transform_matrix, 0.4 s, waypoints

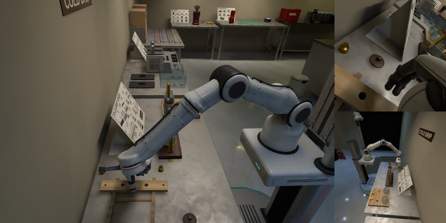R 708 43 59, 0 0 -100, -3 -100 0, 70, tips 21 21 177, 34 112 178, 9 112 178, -14 57 94, -31 55 85. Base. Camera 618 702 840, -7 -85 -53, -100 6 3
matrix: 1.000 -0.030 -0.001 0.708 -0.030 -1.000 -0.004 0.043 -0.001 0.004 -1.000 0.059; gripper: 0.070; thumb: 0.021 0.021 0.177; index: 0.034 0.112 0.178; middle: 0.009 0.112 0.178; ring: -0.014 0.057 0.094; little: -0.031 0.055 0.085
base: 0.000 0.000 0.000

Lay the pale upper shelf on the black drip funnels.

matrix: 1.000 -0.031 0.001 0.708 -0.031 -1.000 -0.002 0.041 0.001 0.002 -1.000 0.029; gripper: 0.069; little: -0.030 0.055 0.085
